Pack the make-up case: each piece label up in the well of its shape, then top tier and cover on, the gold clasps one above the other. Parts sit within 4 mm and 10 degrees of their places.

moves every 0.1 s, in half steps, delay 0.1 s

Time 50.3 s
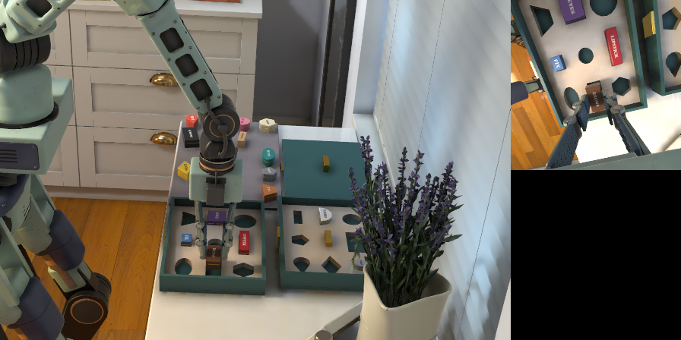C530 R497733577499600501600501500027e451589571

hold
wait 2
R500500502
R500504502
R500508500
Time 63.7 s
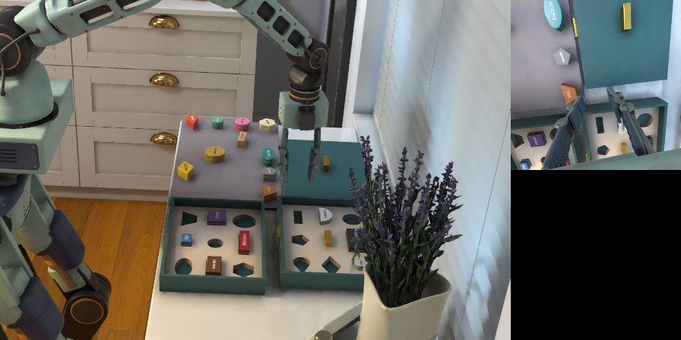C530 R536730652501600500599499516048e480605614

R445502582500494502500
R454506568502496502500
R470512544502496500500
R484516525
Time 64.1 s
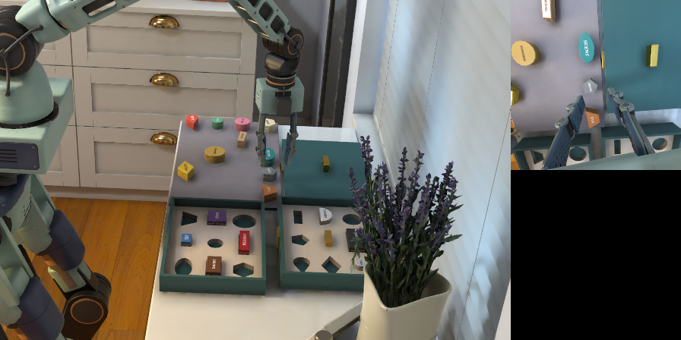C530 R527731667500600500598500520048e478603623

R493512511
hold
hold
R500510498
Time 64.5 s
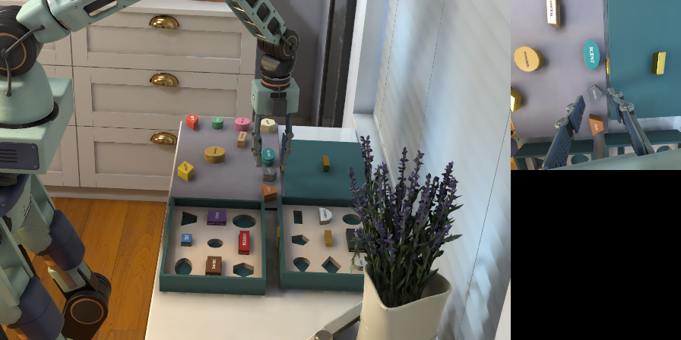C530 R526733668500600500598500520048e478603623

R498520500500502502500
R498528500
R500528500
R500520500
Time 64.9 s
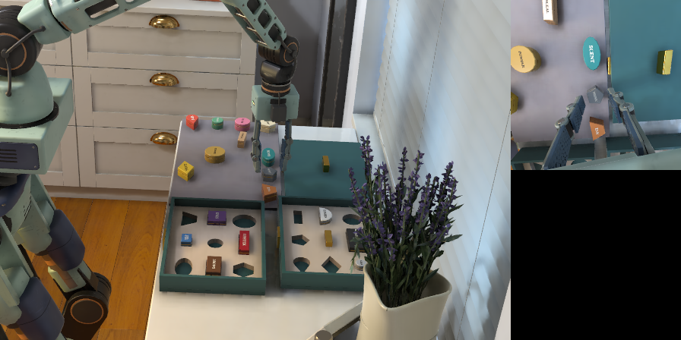C530 R526738668499600500598501519048e480607624

R500510502
hold
hold
R500500500500500500481
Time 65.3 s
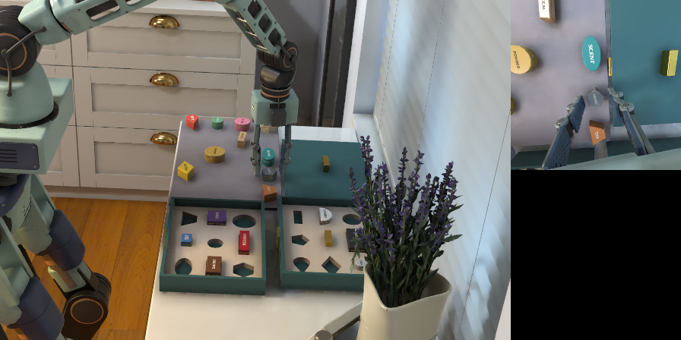C530 R526739668500600500598500519048e481608625

hold
hold
hold
hold
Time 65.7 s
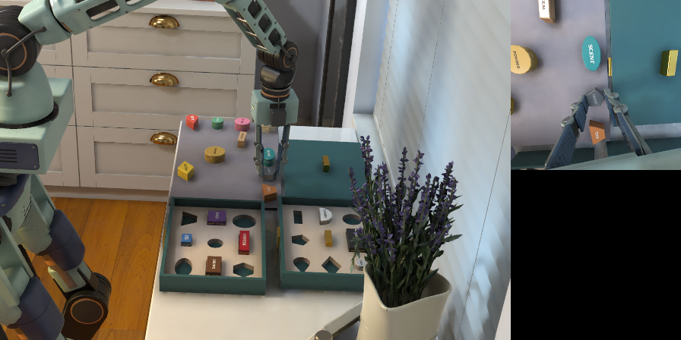C530 R526739668499600500598501519034e481608625

hold
R500496500500500500495
R500480500
R500462498
R503450488
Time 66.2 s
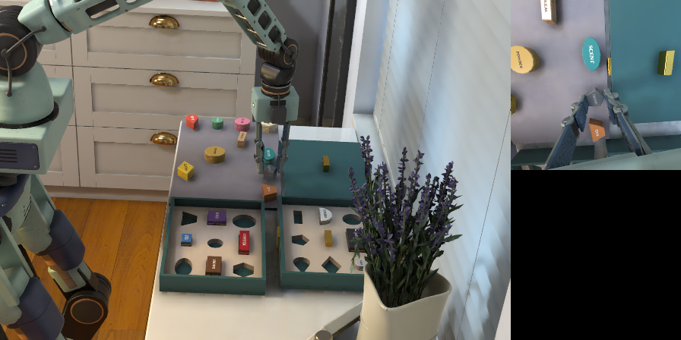C530 R526735668500600500598500519033e479605624

R506448473500502500500
R513460441500506500500
R521476415500508500500
R524492401500508500500
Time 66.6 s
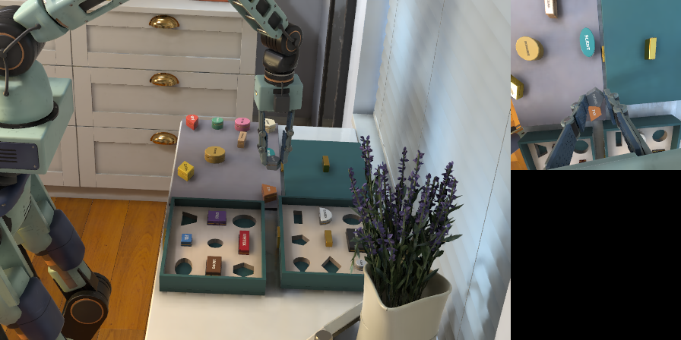C530 R528726657500600500599500516033e476599616

R525498395500508500500
R526500393500508500500
R525500397500510500500
R523500397498510502500
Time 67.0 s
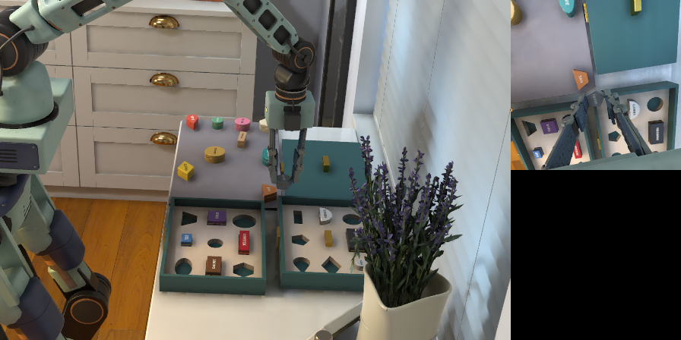C530 R533726634500600501600500509033e475598603

R523500397498510500500
R524502395498508500500
R524506401500508500500
R520516418500506500500e500526453
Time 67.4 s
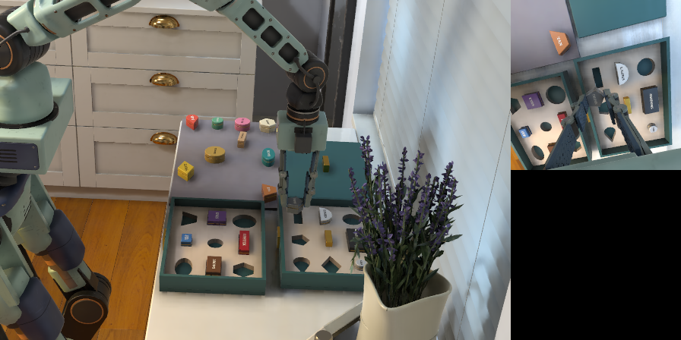C530 R538727612500600500600500503033e474601592

R514528438500504500500
R508530465498502500500
R505526489498502498500
R500514500
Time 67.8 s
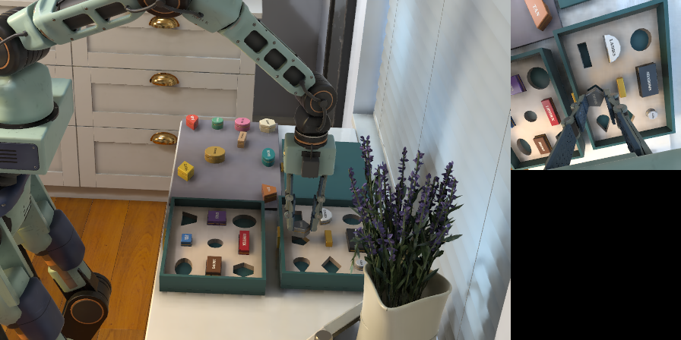C530 R541733603500600500600500500033e475606587

hold
R500500500
hold
hold
R500504500
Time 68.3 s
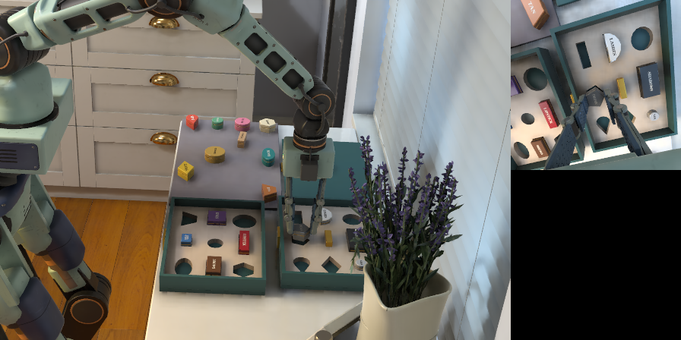C530 R540733603500600500600500500033e475606588

R500506500
R500508500
R500510500
R500510500
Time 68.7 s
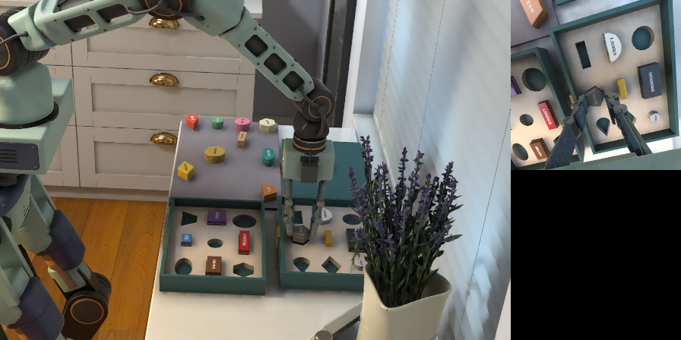C530 R540735603500600500600500500033e475607588

R500510500
R500508500
R500508500
R500508500
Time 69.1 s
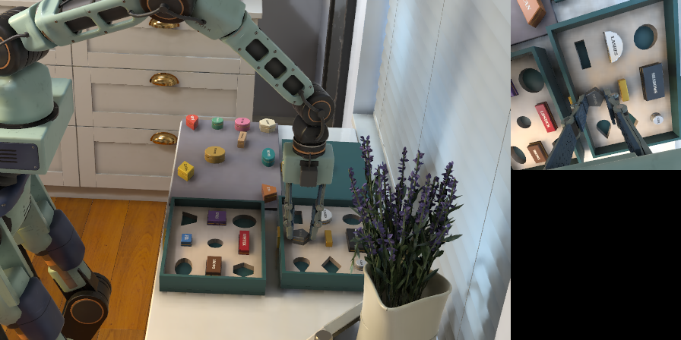C530 R540737603500600500600500500033e476609588

R500510500
hold
hold
R500502500500500500510
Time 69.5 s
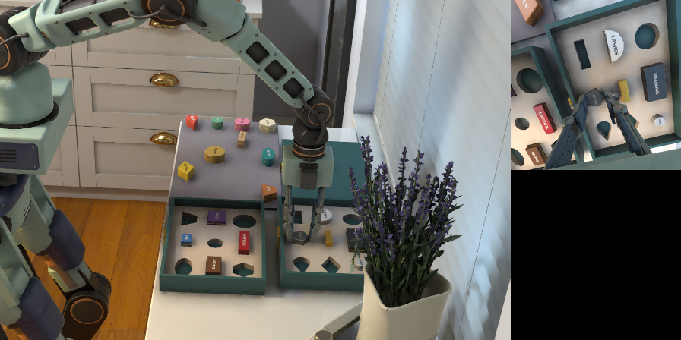C530 R540738603500600500600500500033e477609588

R500502500500500500507
hold
hold
R500498502
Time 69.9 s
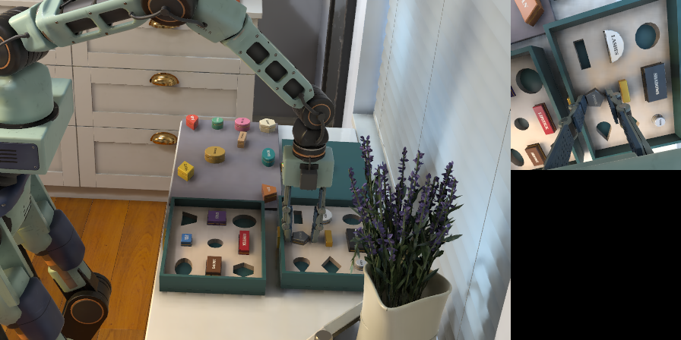C530 R540738603500600500600500500041e477610588

R500482500
R499464504500500500505
R495460521
R492468545
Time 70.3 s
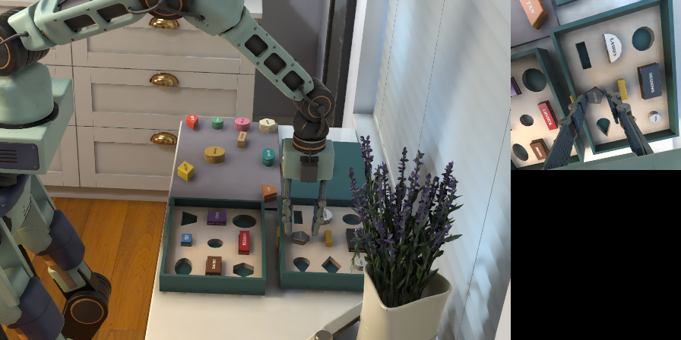C530 R540733604500600500600500500044e475607588

R487480575
R483492597
R480498608
R480500606
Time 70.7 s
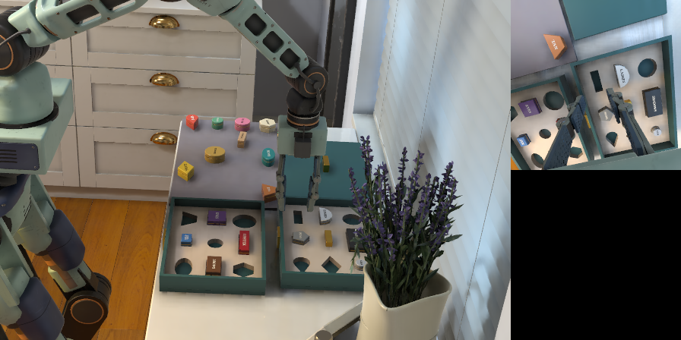C530 R537730624500600500600500500046e476601599

R480500608502498500500
R479500610
R480500608
R480498606
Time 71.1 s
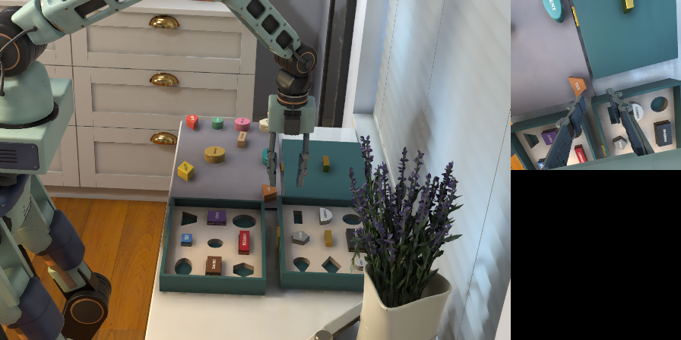C530 R533730647500600500600500501046e477601613

R480500608
R480500608
R480500608
R481500604
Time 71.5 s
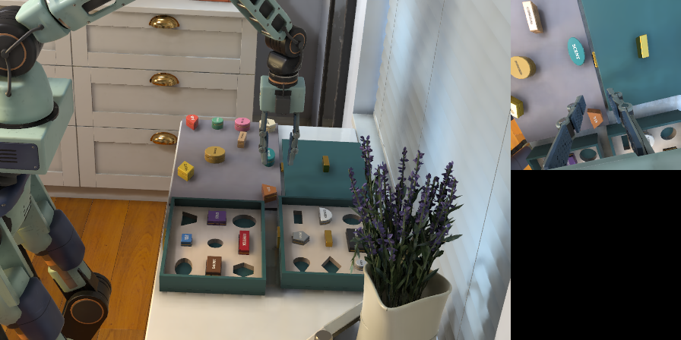C530 R528729671500600500600500501046e478603627

R481504592e504520548
R485508577e503522540
R489514549e504520530
R494516525e504514517
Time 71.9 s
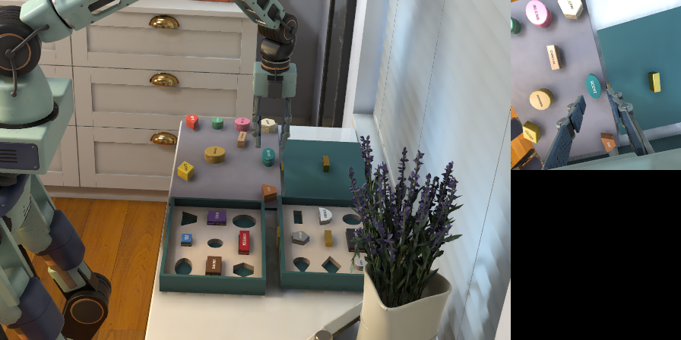C530 R525731687500600500600500501046e478607637

R500510508502498500500e503508507
Re502502500
R500500500
hold
